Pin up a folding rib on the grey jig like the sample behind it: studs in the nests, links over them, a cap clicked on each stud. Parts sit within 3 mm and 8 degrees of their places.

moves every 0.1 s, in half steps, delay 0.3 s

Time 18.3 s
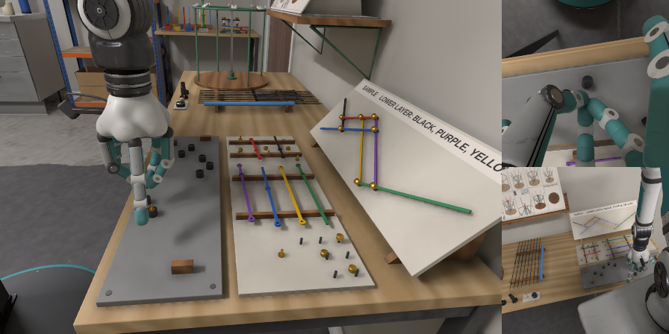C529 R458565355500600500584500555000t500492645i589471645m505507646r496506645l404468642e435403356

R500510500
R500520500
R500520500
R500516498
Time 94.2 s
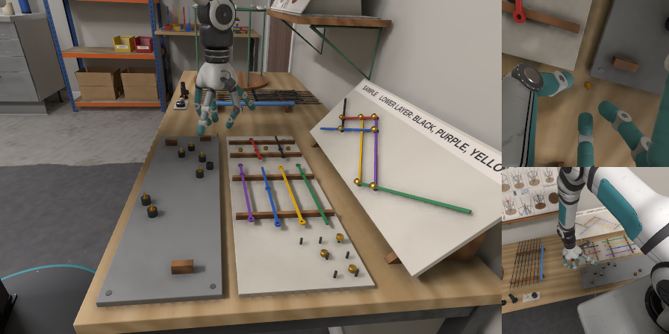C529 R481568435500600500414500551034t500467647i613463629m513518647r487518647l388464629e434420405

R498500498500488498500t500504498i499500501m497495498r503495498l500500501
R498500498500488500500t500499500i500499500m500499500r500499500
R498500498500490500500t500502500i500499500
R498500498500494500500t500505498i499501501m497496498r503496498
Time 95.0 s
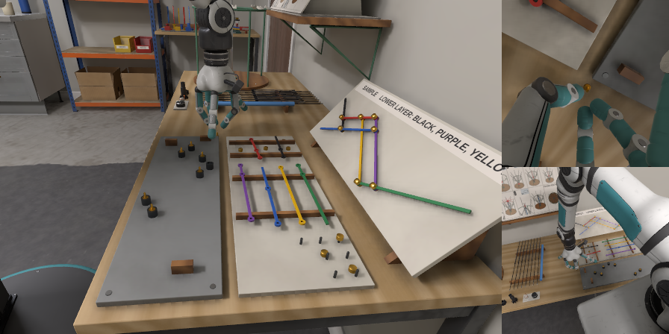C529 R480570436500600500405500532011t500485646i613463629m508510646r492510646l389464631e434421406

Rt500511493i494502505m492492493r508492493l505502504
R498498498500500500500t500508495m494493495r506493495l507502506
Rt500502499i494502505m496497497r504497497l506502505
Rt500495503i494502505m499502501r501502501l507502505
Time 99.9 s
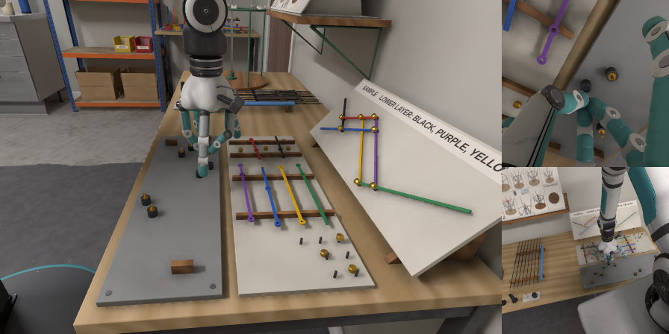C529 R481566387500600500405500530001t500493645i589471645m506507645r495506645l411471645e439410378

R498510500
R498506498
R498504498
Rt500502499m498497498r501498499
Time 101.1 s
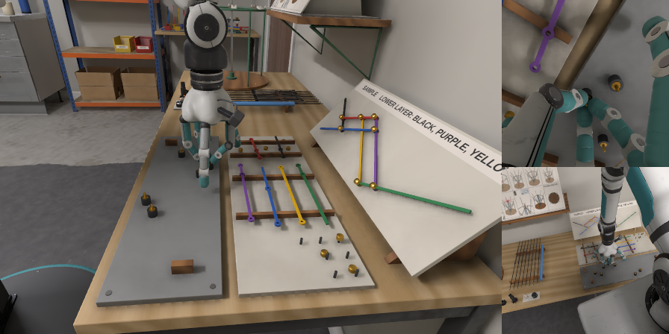C529 R481571387500600500405500530003t500491645i589471645m507508645r494507646l411471645e442415379

Rt500498501i512496493m501502501r499503501l488496493
Rt500498501i513496492m501502501l487496492
Rt500498501i513496491l487496491
Rt500498501i510497492l490496492
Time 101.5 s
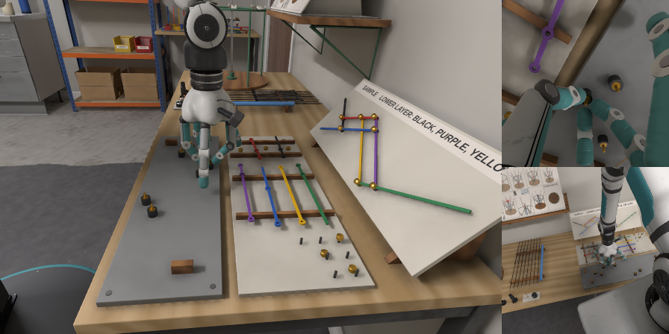C529 R481571387500600500405500530012t500487645i593470643m509510645r490512645l406470643e442415379

Ri508497493m500501500l492497494
hold
Rt500501500i503499497m499499500r501499500l498499498
R500492500t500502499i501500499m499499499r501499499
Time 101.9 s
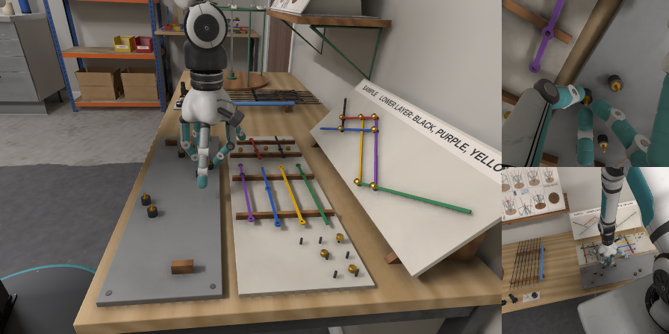C529 R481571387500600500405500530014t500485646i608465633m510512646r491513646l391464632e442415379

R500486500t500507496i499501502m496495497r504495497l501500501
R498482498500502500500t500501500i501500500m499500500r501500500l498500498
R500478496500506500500t500504498i498501502m497497498r502497498l500501500
R504478490500520500500t500508496i495501504m495494496r505494496l503501502
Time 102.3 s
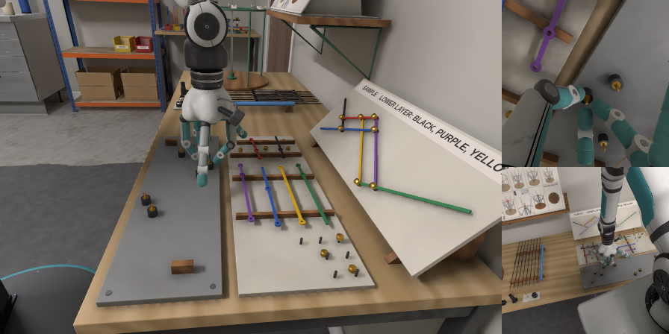C529 R481570388500600500405500530012t500486646i612464629m509511646r492512646l389464631e442414379

R508482486500536500500t500511493i494502505m494492494r506492494l505502505
R514488480500554500500t500506496i494502505m495494496r505494496l505501504
R518494476500566500500t500492505i504498496m502505503r498505503l493498493
R516498474500572500500t500494504i503499498m501504502r499504502l494498495
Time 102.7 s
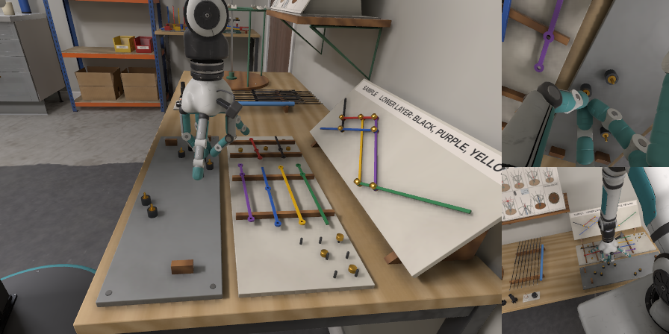C529 R481566386500600500408500540001t500494642i609465632m506507643r494507643l393465635e440411378

R516498474500574500500i499500500l498499498
R518498474500574500500t500497502i503499497m501503502r499502502l496499497
R518498476500572500500l497499497
R516498474500572500500
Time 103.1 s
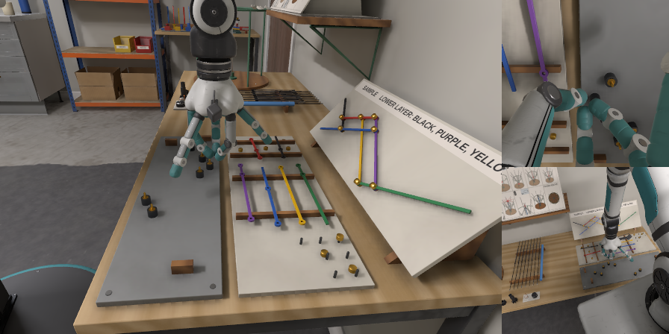C529 R485565381500600500439500579007t500489645i610464632m508509645r492509645l390464632e441411375

R518498474500574500500
R518500474500574500500t500499500
R516500474500572500500
R516498474500572500500
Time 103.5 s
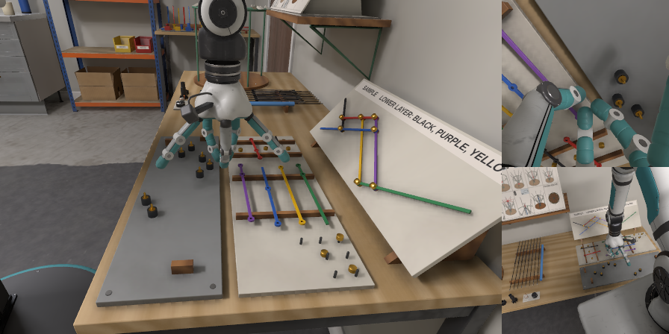C529 R489565376500600500489500599011t500487647i612463630m508511647r491511647l388464629e442412371

R518498474500574500500
R518498476500574500500
R516498476500572500500
R516500474498572500500
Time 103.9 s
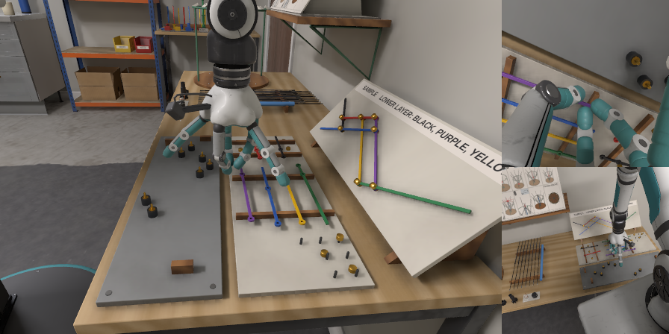C529 R493565371500600500544500590012t500486647i612463629m508512647r491511647l387463629e443414368

R518504474498572500500
R516508476500568498500
R514508478500562498500
R510506484500546500500
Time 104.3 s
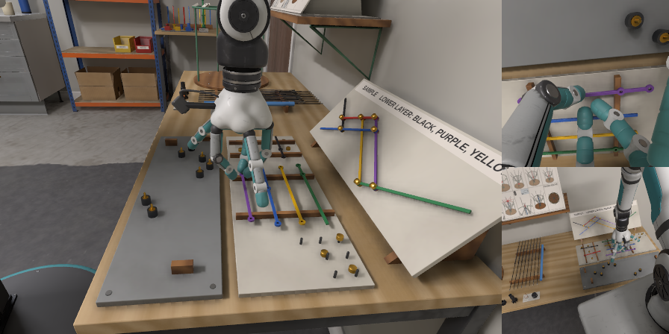C529 R498566365499600500584501554012t500486647i612463629m508512647r491511647l387463629e444416364

R506504492500528500500
R502502496500512500500
hold
R498498500
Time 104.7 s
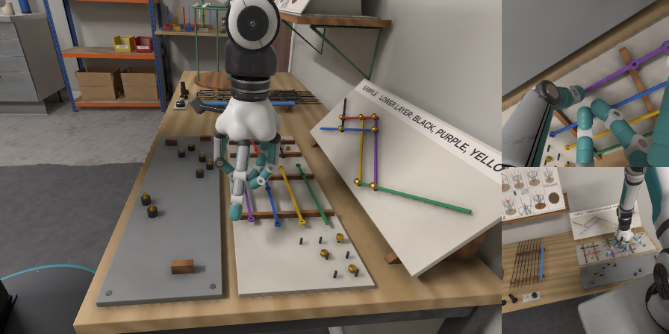C529 R501568361500600500599500516012t500486647i612463629m508512647r491511647l387463629e446419362

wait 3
R498498500
hold
hold
R498510500
R498522500
R498526500
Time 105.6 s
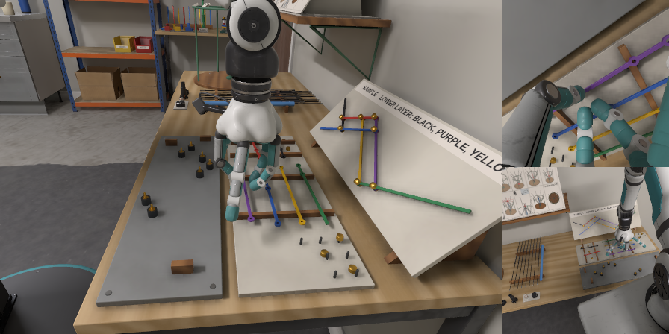C529 R501568361500600500599500513012t500486647i612463629m508512647r491511647l387463629e446419362

R498520500
R498514500
R498508500
hold
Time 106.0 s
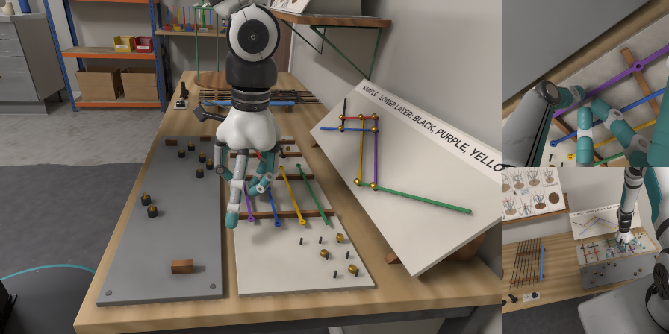C529 R501572361500600500599500513012t500486647i612463629m508512647r491511647l387463629e448422362

hold
Rt500502500m499498500r502499500
Rt500503500m498498500r502498500
Rt500504498i498501502m498497498r503497498l502501502
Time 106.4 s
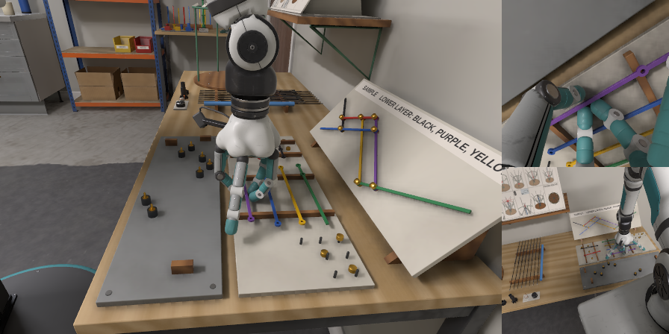C529 R501574361500600500599500513012t500486647i612463629m508512647r491511647l387463629e449424362

Rt500501500i501500500m499499500r501498500l500499500
Rm499499500r501499500l500499500
Rt500503499i497501502m498498499r502497499l503501503
Ri494502505m497497498r503497498l504502504
Ri494502505l505502504
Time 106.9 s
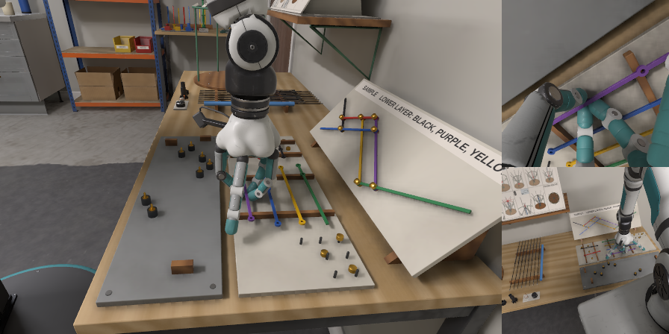C529 R501574361500600500599500513007t500489646i612464630m507509646r493509646l388464630e448424362

Ri495501504l504501503
Ri495502504l503501502
Ri495502504l505502504
Ri495502503l506502504
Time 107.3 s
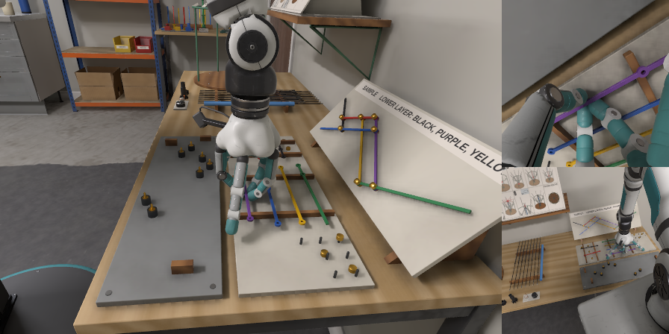C529 R501574361500600500599500513005t500490646i608465633m507509646r493508647l391465633e448424362

R498492498i497501502
R498486498l503501502
R500476500
R496472500500502500500
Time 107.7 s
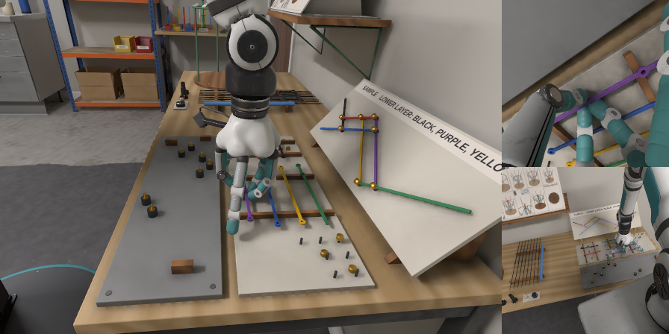C529 R501574361500600500599500513005t500490646i602467638m507509646r493508647l397466637e448424362

R482470500500510500500
R466472502500518500500
R434480503500534502500
R406492505500548504500
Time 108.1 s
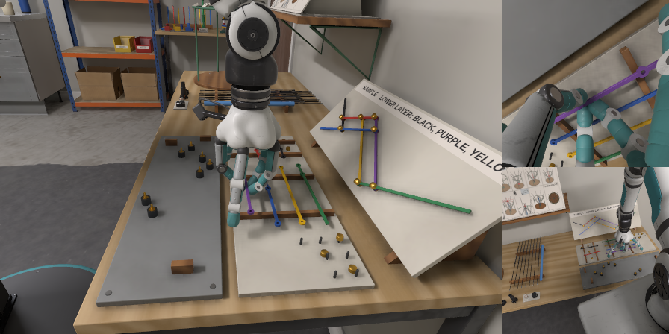C529 R500570361500600500599500513005t500490646i601468639m507509646r493508647l400467639e447421362

R396502507500554504500
R400506507500554504500
R424506505498540502500
R450504504498524502500
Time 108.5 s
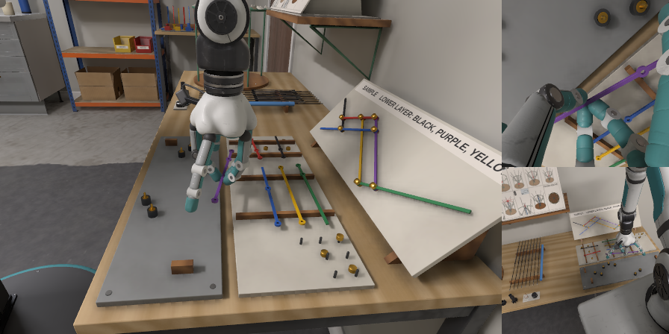C529 R487566362499600500599501488005t500490646i601468639m507509646r493508647l400467639e442412362

R476502500500512502500
hold
hold
hold
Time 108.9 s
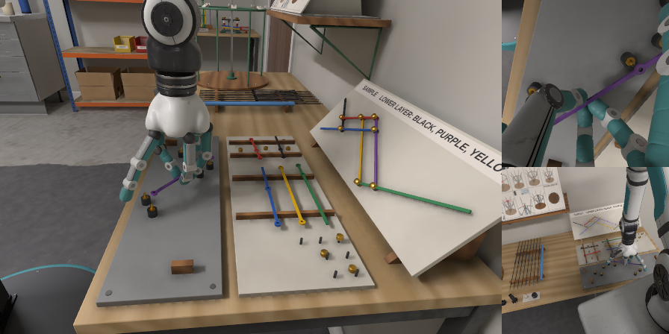C529 R471568364497600500591503459005t500490646i601468639m507509646r493508647l400467639e440408363

R498502500508498494500
R498506500512496490500
R498506496508496492500
R498506496502498494500
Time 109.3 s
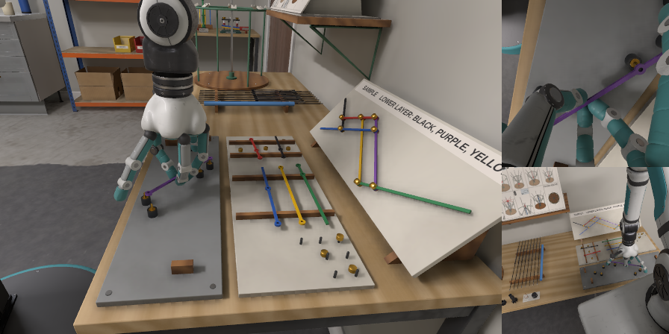C529 R470568364496600500590503457005t500490646i601468639m507509646r493508647l400467639e440409363

R498506500
R498504500
R500504500
R498506500
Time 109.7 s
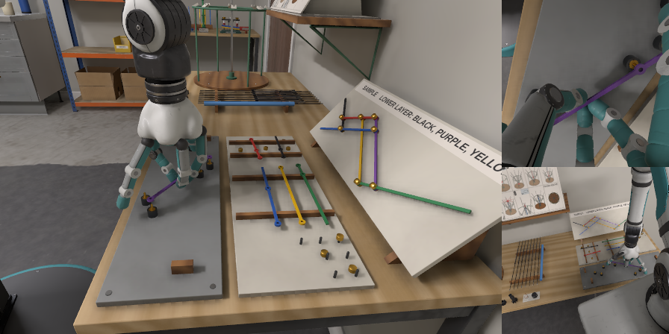C529 R470569363502600505591500459005t500490646i601468639m507509646r493508647l400467639e440409361

R498506500
R498504498
R498504498
R500506500
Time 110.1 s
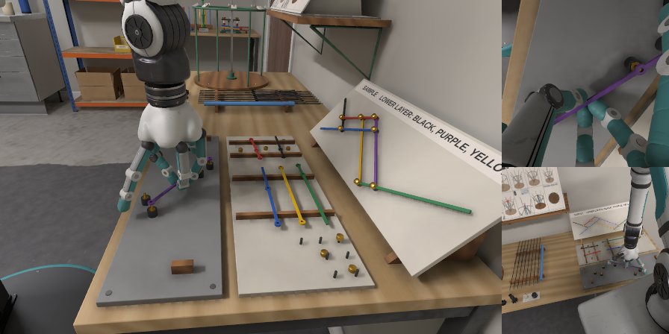C529 R470571364503600505591500459005t500490646i601468639m507509646r493508647l400467639e441410361

R500506500
R498504500
hold
hold
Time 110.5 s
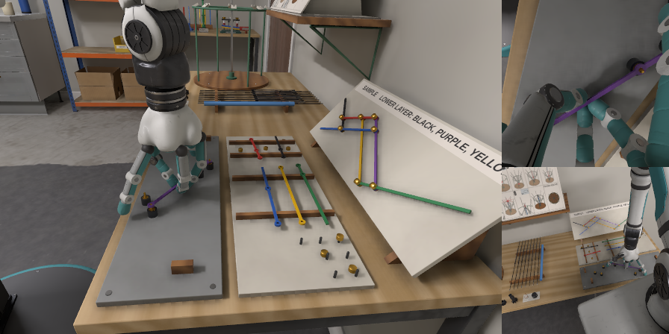C529 R470572364503600505591500459005t500490646i601468639m507509646r493508647l400467639e442411361

hold
hold
hold
hold
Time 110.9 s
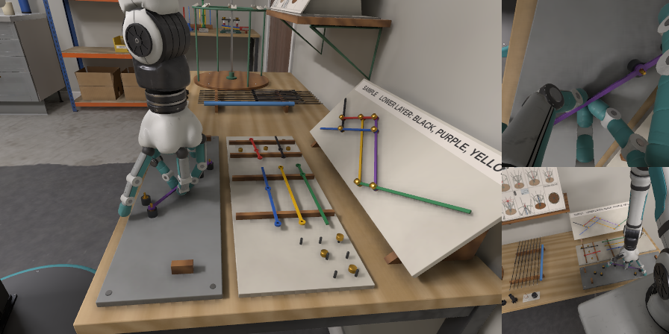C529 R470573364503600505591500459005t500490646i601468639m507509646r493508647l400467639e442412361

hold
hold
hold
hold
hold
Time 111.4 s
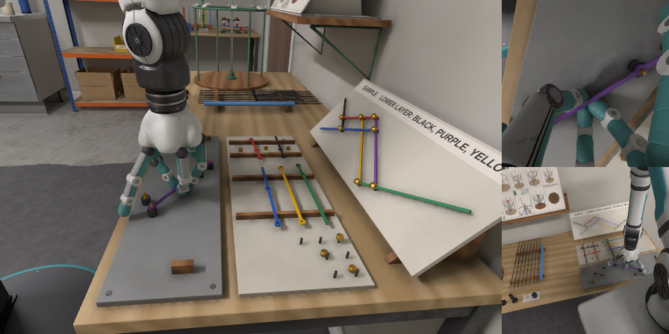C529 R470573364503600505591500459005t500490646i601468639m507509646r493508647l400467639e442412361

Rt500501499m499499499r501499499
Rt500501500m500499500r500499500
Rt500499500m500501500r500501500
Rt500499500m501501500r500501500
Rt500498500m501501500r499501500
Rm501501500r499501500
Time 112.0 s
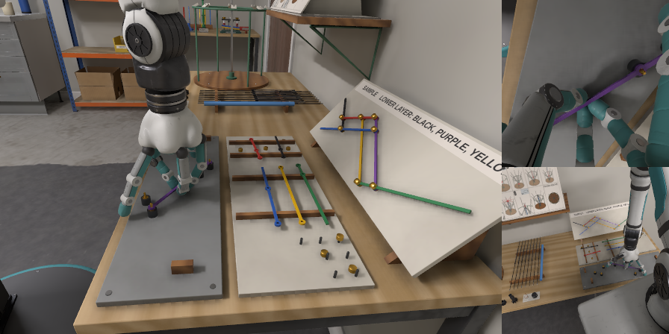C529 R470573364503600505591500459005t500490646i601468639m507509646r493508647l400467639e442412361

Rt500498500i505498497r499502500l495499497
Ri508497494m500501500l492497494
R500496498i509497493m500501500l491497493
R500490498i507498494l493498494
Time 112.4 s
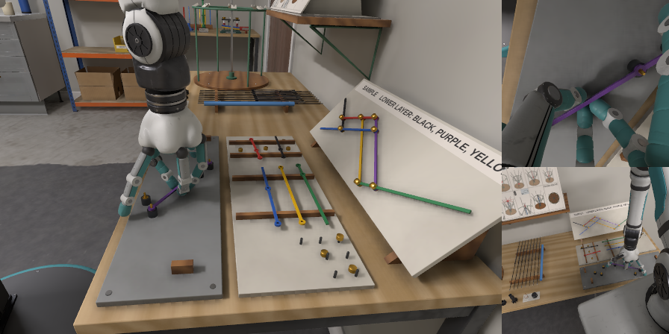C529 R470573364503600505591500459009t500488646i601468639m508510647r492510647l400467639e442412361

R500480498t500499501l495498496
R504472500l497499497
R520470500500494500500i501499499
R548474500498484500500l499500499
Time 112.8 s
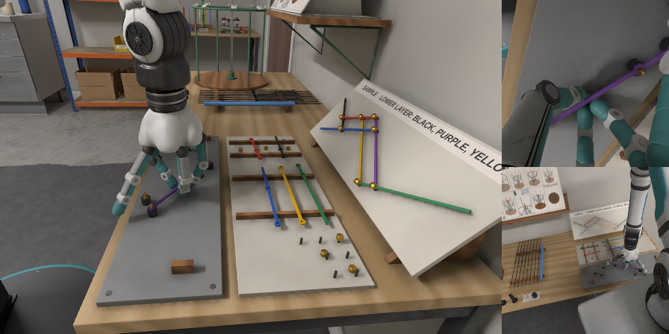C529 R470572364503600505591500459011t500487646i610464632m508511647r492511647l391465632e442411361

R578482501498476500500i501500499
R604492503496470500500
R620498503496466500500
R624502503496464500500
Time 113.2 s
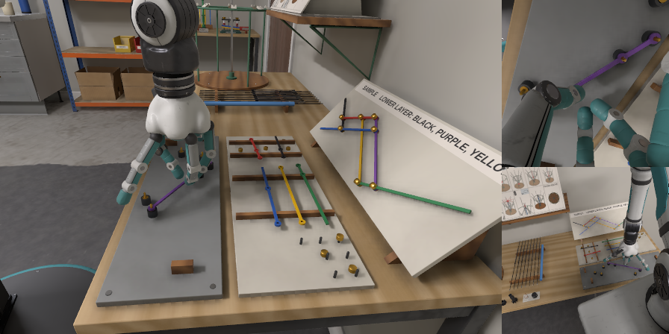C529 R475566364503600505593499465012t500486647i612463629m508511647r491511647l388464630e439408361

R618504501496464500500
R610506501496466500500
R590506503496474500500
R560506502498482500500
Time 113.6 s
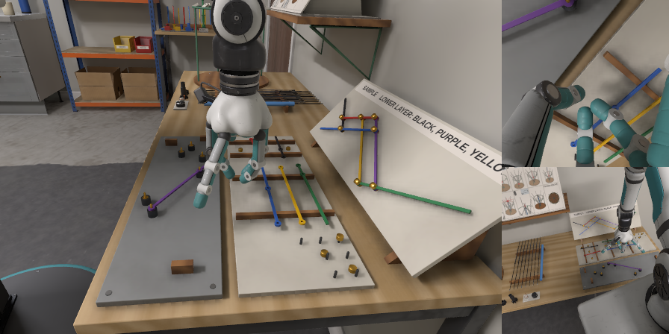C529 R500566364501600503599499489012t500486647i613464629m508511647r491511647l387464629e445417362

R532502500500490498500
R512500498
hold
hold
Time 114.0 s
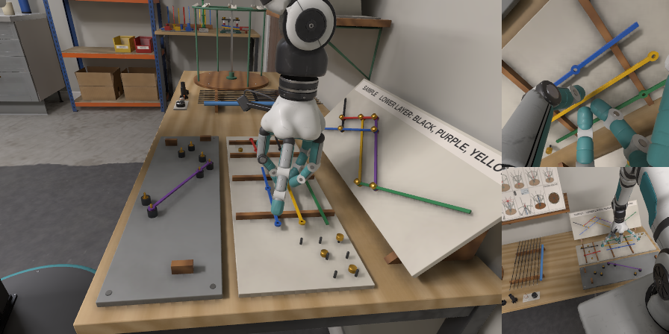C529 R520568365499600500600501509012t500486647i613464629m508511647r491511647l387464629e451430364

hold
R498510500
R496522500
R496524500
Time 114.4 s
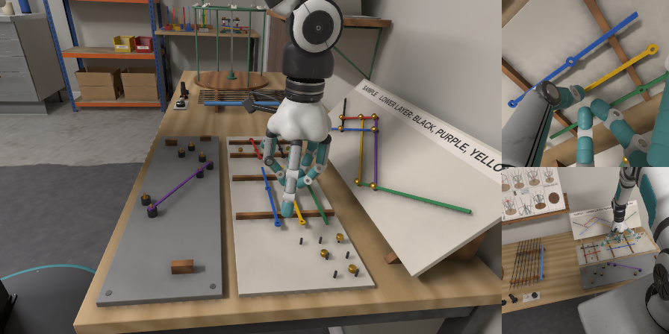C529 R522568364500600500599500511012t500486647i613464629m508511647r491511647l387464629e451431363

R498520500
R500512500
R500506500
R498502498
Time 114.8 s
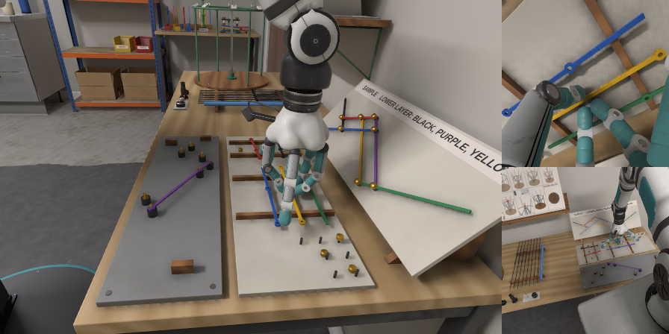C529 R521572365500600500599500510012t500486647i613464629m508511647r491511647l387464629e452434364

hold
hold
R498498500t500502500m499499500r502498500
Rt500502499r501499499
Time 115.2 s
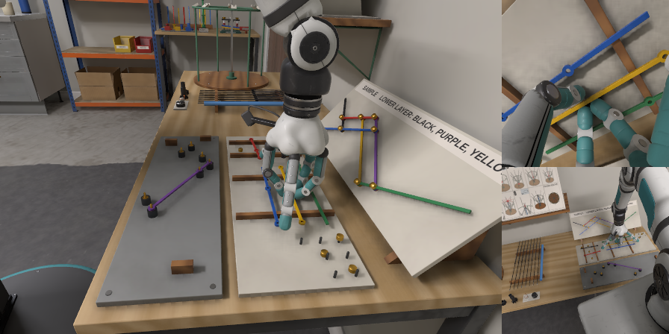C529 R521574364500600500599500510012t500486647i613464629m508511647r491511647l387464629e453436364

Rt500505498i497501503m498497498r503497498l502501502
Rt500502500i500499500m499499500r501498500l500499500
Rt500499500i500499500r501500500l499500500
Rt500502499i498500501m498498499r502498499l502501502
Rt500503498i496502504m497497498r502497498l504502504
Ri495502504l504501504
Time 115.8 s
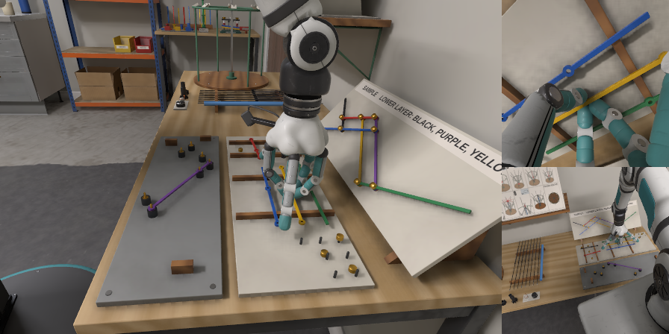C529 R521574365500600500599500510007t500489646i612463630m508510646r493509647l387463629e453436364

Ri494502505l503501502
Rl502500502
Ri495502504l503501502
Rl504501503
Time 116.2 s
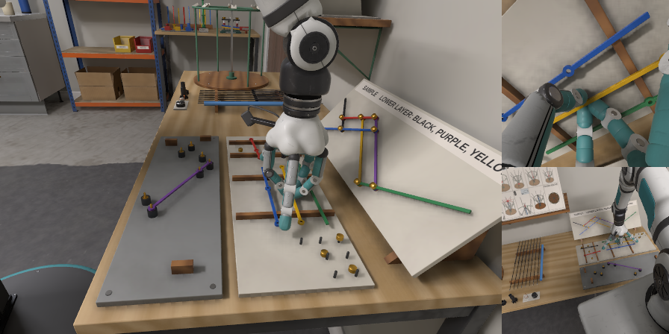C529 R521574364500600500599500510005t500490645i608465634m507509646r493508646l392465634e453436363

R498492500i497501502
R498486500l504501502
R500476500i498501501
R498470500l502501501
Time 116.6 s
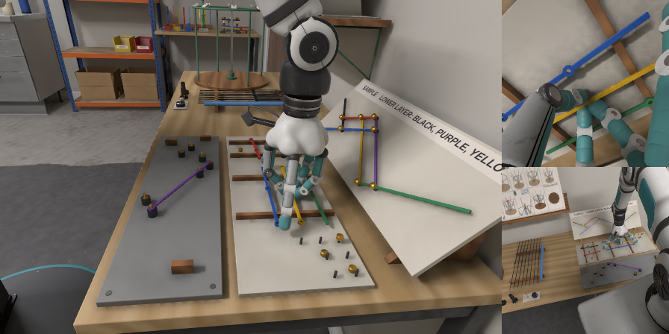C529 R521574364500600500599500510005t500490645i603467638m507509646r493508646l396466637e453436363

R484468502500504500500
R466472506500510502500
R438478512500518502500
R412486515500524502500
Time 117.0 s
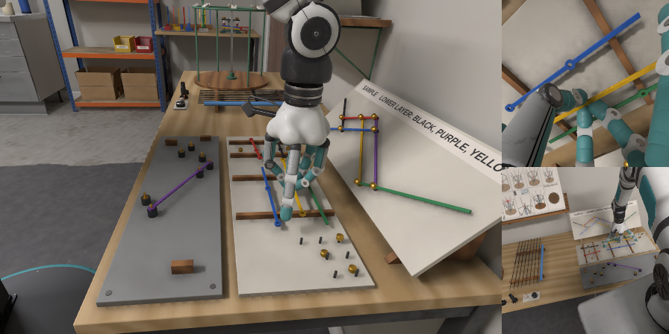C529 R521569365500600500599500510005t500490645i600468639m507509646r493508646l400467638e452432364

R392494519498528502500
R384498523498532502500
R382500523500534502500
R382502521500534502500
